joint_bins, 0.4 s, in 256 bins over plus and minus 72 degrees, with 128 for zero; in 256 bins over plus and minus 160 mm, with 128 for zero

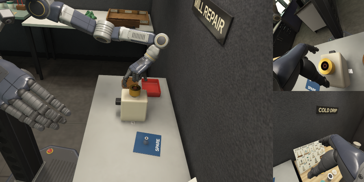R joints 84 60 -42 132 53 -92 65, 426 -358 502, 57 25 -78, 69 -67 28, 96, tips 15 -12 123, 21 106 124, 4 106 125, -13 107 122, -28 104 102. L joints 12 70 -50 30 73 -116 -129, 541 168 235, 0 0 -100, 82 57 0, 96, tips 15 12 123, 24 -106 124, 6 -106 126, -10 -40 67, -21 -39 60. Torso joints 703. Base. Camera 632 -660 800, -8 80 -60, 99 15 7

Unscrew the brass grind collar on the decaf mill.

128 128 128 128 128 128 128 255 128 128 128 128 128 128 128 128 128 128 128 128 128 128 128 126 126 127 123 126 132 124 217 128 120 129 128 136 129 128 138 128 128 128 128 128 128 128 128 128 128 128
